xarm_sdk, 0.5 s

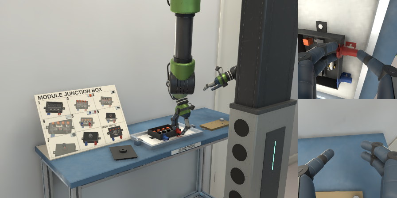R 507 -398 1061, 82 4 -58, 4 -100 0, 50, tips 0 -34 145, 12 33 147, -12 33 147. L 374 -41 902, 20 -2 -98, -98 -2 -20, 34, tips 0 25 145, 12 -26 146, -12 -26 146. Base. Camera -725 977 1434, 78 -58 -24, -60 -80 0
right.set_servo_cartesian([507.1, -398.4, 1060.8, -179.7, -54.8, 2.3])
right.set_gripper_position(334)
right.move_thumb(0.0, -33.9, 145.4)
right.move_index(11.5, 32.7, 146.5)
right.move_middle(-11.5, 32.8, 146.8)
left.set_servo_cartesian([373.8, -41.5, 902.2, -168.3, -1.3, -89.1])
left.set_gripper_position(230)
left.move_thumb(0.0, 25.2, 144.9)
left.move_index(11.5, -25.9, 146.4)
left.move_middle(-11.5, -26.0, 146.5)
base.move(0.0, 0.0, 0.0)

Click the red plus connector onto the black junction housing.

right.set_servo_cartesian([507.0, -398.4, 1060.9, -179.7, -54.8, 2.3])
right.set_gripper_position(336)
right.move_thumb(0.0, -34.1, 145.4)
right.move_index(11.5, 33.0, 146.5)
right.move_middle(-11.5, 33.0, 147.0)
left.set_servo_cartesian([373.6, -41.5, 891.7, -168.3, -1.3, -89.1])
left.set_gripper_position(129)
left.move_thumb(0.0, 10.8, 140.1)
left.move_index(11.5, -13.1, 142.8)
left.move_middle(-11.5, -13.9, 143.3)
base.move(0.1, -0.1, 0.0)
